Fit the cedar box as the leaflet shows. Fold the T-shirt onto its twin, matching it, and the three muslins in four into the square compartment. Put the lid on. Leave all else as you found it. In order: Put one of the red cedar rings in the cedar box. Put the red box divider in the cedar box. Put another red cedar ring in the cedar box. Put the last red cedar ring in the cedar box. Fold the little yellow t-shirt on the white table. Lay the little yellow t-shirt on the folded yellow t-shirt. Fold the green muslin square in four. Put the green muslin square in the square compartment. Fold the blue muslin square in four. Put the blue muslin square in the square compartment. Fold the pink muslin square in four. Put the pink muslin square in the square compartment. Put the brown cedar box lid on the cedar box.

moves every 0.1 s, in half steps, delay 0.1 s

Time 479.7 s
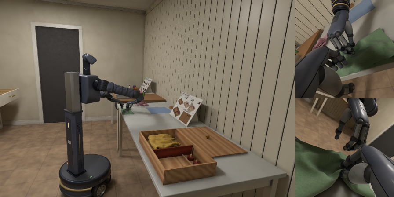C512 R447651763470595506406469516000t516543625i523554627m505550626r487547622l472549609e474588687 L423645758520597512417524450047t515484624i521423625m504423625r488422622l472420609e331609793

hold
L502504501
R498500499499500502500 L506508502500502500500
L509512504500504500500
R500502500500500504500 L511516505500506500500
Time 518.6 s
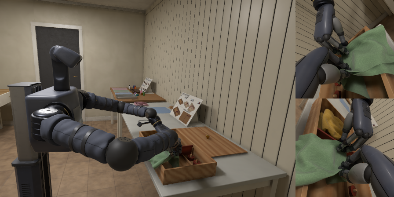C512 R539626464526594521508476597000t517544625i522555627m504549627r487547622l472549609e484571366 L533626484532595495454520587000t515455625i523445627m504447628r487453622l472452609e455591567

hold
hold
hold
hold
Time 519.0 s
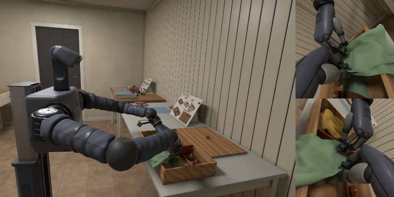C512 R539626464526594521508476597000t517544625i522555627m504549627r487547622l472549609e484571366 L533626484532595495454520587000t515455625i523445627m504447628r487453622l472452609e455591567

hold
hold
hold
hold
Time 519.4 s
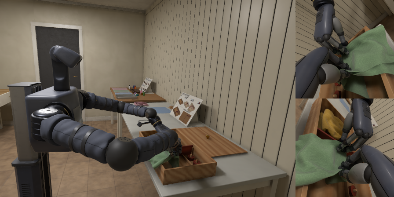C512 R539626464526594521508476597000t517544625i522555627m504549627r487547622l472549609e484571366 L533626484532595495454520587000t515455625i523445627m504447628r487453622l472452609e455591567

hold
hold
hold
R509494498502502494500 L510494507504498495500
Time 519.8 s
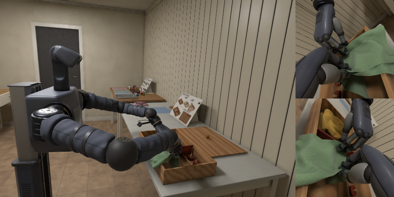C512 R539626464526594521508476597000t517544625i522555627m504549627r487547622l472549609e484571366 L533626484532595495454520587000t515455625i523445627m504447628r487453622l472452609e455591567

R518486501502502488500e503490503 L518486510505498489500
R528476504503500484500e503490503 L528478513505500485500e504490501
R536470507506500481500e503496505 L535472515506500481500e504486501
R538468507506500479500 L537468515509498478500e504486499
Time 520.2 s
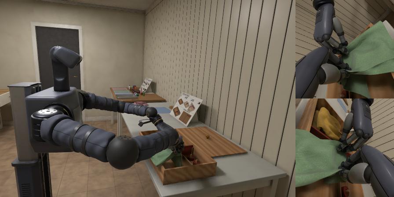C512 R545621466536590524505472596000t517544625i522555627m504549627r487547622l472549609e484570367 L539621486541591497457522587000t515455625i523445627m504447628r487453622l472452609e456589567

R538470507507502477500 L537470515509498476500
R536472507508502473500 L537472515508498473500
R534476506507500471500 L533476514509498471500
R532480505507500469500 L529482513512500468500
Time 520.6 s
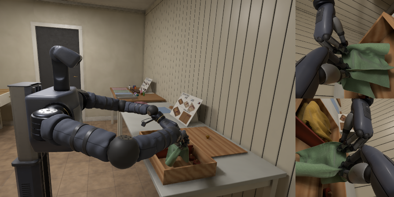C512 R553615468552580529499467594000t517544625i522555627m504549627r487547622l472549609e484571368 L547615488558581503460525588000t515455625i523445627m504447628r487453622l472452609e457588567

R526484504510502467500 L526486512512500468500
R521490500508502473500 L520490510508498473500
R515494498505500483500 L514492508506498481500
R509496498503500490500
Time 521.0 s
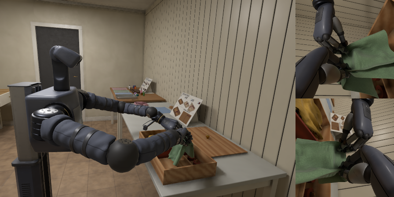C512 R557612470566567533492462592000t517544625i522555627m504549626r487547622l472549609e484575367 L552612490572569507466527590000t515455625i523445627m504447628r487453622l472451609e456591566

hold
R503500497
hold
hold
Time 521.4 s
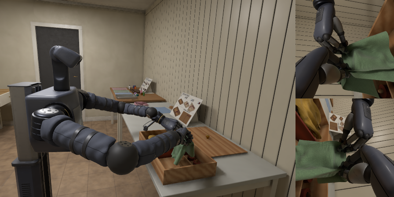C512 R558612470567566533492462592000t517544625i522555627m504549626r487547622l472549609e484575367 L552611490573568507466527590000t515455625i523445627m504447628r487453622l472452609e456591566

hold
hold
hold
hold
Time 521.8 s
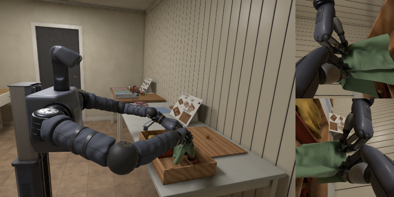C512 R558612470567566533492462592000t517544625i522555627m504549626r487547622l472549609e484575367 L552611490573568507466527590000t515455625i523445627m504447628r487453622l472452609e456591566

hold
hold
hold
hold
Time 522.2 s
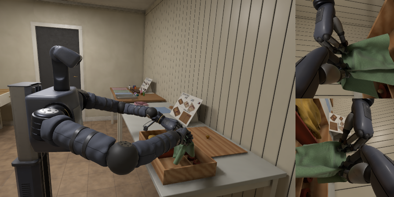C512 R558612470567566533492462592000t517544625i522555627m504549626r487547622l472549609e484575367 L552612490573568507466527590000t515455625i523445627m504447628r487453622l472451609e456591566

hold
hold
hold
hold
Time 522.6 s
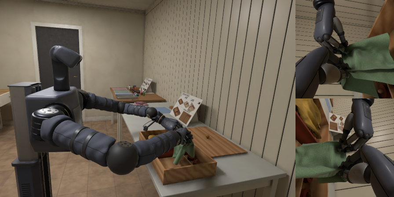C512 R558612470567566533492462592000t517544625i522555627m504549626r487547622l472549609e484575367 L552612490573568507466527590000t515455625i523445627m504447628r487453622l472451609e456591566

hold
hold
hold
hold
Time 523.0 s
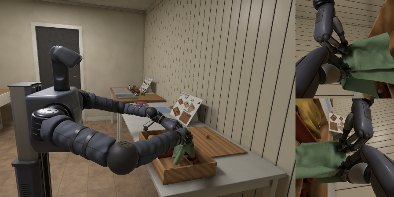C512 R558612470567566533492462592000t517544625i522555627m504549626r487547622l472549609e484575367 L552612490573568507466527590000t515455625i523445627m504447628r487453622l472452609e456591566

hold
hold
hold
R507490498 L506492508
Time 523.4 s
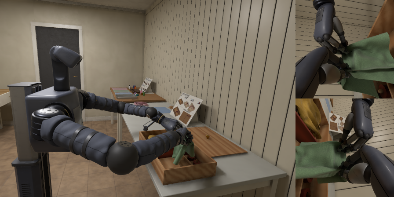C512 R558612470567566533492462592000t517544625i522555627m504549626r487547622l472549609e484575367 L552612490573568507466527590000t515455625i523445627m504447628r487453622l472452609e456591566

R512478502499502502500 L511480512
R519466506 L519466514
R526460510 L524460518499498502500
R534462512499500502500 L530464519
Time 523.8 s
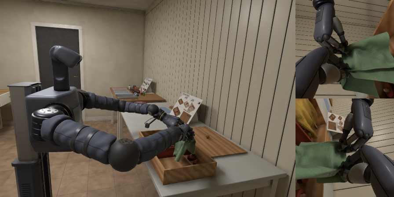C512 R561605471567567533492462592000t517544625i522555627m504549626r487547622l472549609e485574370 L555605491573568507466527590000t515455625i523445627m504447628r487453622l472451609e458587566

R538470513499500504500 L537472524501500502500
R540482514 L541480525
R541488517499502502500e514502542 L542486525499498502500
R543490517e515500546 L541492525
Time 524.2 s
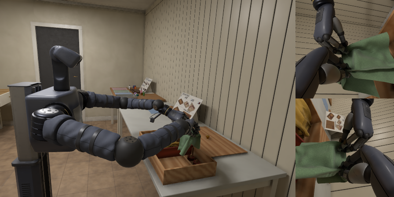C512 R569601475565568533493462592000t517544625i522555627m504549626r487547622l472549609e488575379 L563600495571570507465527590000t515455625i523445627m504447628r487453622l472452609e461581564

R543490517499502502500 L541492525
R543492517 L542492527499498502500
R542492515 L540492527
R533494510498500501500 L532494520502500501500
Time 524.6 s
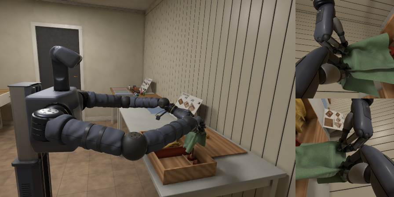C512 R578598480564569533494462592000t517544625i522555627m504549626r487547622l472549609e491576390 L572598500570571506465527589000t515455625i523445627m504447628r487453622l472451609e464579560

R523496507 L522496517e509486490
R512496502500502500500 L511498512e503492497
hold
hold
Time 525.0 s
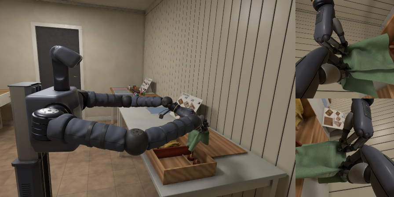C512 R581598481564570532494463593000t517544625i522555627m504549626r487547622l472549609e492576395 L575598501570571506465527590000t515455625i523445627m504447628r487453622l472452609e465577558

hold
L502502507
B503500500
B513500500
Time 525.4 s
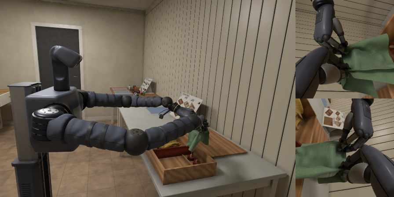C512 R581598481564570532494463593000t517544625i522555627m504549626r487547622l472549609e492576395 L575598501570571506465527590000t515455625i523445627m504447628r487453622l472452609e466577558

B528500500
B540500500
B547500499
B549500499
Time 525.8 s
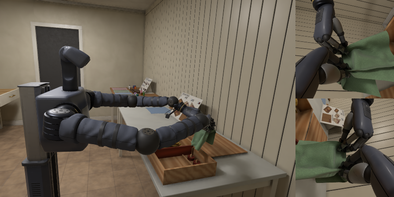C512 R594598483564570532494463593000t517544625i522555627m504549626r487547622l472549609e503576396 L588597503570571506465527590000t515455625i523445627m504447628r487453622l472452609e476577560

B544500499
B533500500
B519500500
hold
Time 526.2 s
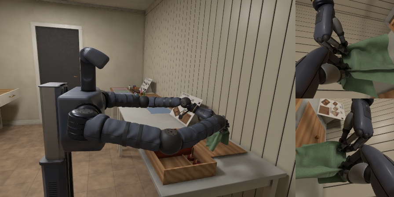C512 R613599485564570532494463593000t517544625i522556627m504549626r487547622l472549609e523576398 L607599505570571506465527590000t515455625i523445627m504447628r487453622l472451609e497577562

hold
hold
hold
hold
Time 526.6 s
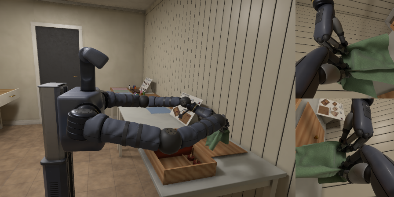C512 R611597485564570532494463593000t517544625i522555627m504549626r487547622l472549609e523576398 L605597505570571506465527590000t515455625i523445627m504447628r487453622l472452609e497577562

hold
hold
hold
hold
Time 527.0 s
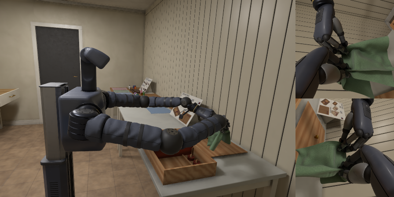C512 R612598485564570532494463593000t517544625i522556627m504549626r487547622l472549609e523576398 L606598505570571506465527590000t515455625i523445627m504447628r487453622l472452609e497577562

R503502497
R502502501500500500500 L502502501500500500500
L500500500
hold
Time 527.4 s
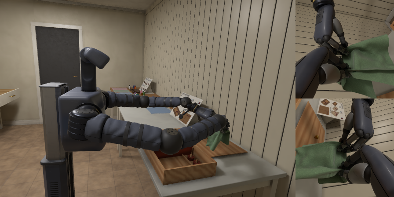C512 R612598485564570532494463593000t517544625i522555627m504548626r487547622l472549609e523576399 L606598504570571505466527590000t515455625i523445627m504447628r487453622l472451609e497577562

hold
hold
hold
hold
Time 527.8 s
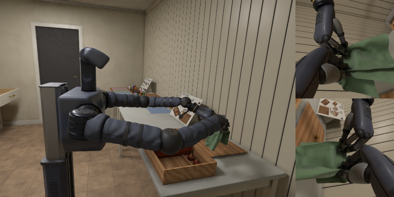C512 R612598485564570532494463593000t517544625i522555627m504549626r487547622l472549609e523576399 L606598504570571506466527590000t515455625i523445627m504447628r487453622l472451609e497577562

hold
hold
hold
hold
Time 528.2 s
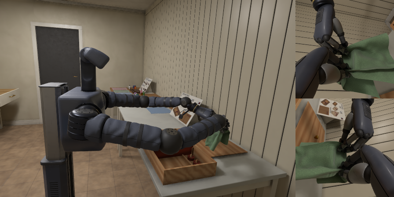C512 R612598485564570532494463593000t517544625i522555627m504549626r487547622l472549609e523576399 L606598505570571506465527590000t515455625i523445627m504447628r487453622l472452609e497577562

hold
hold
hold
hold
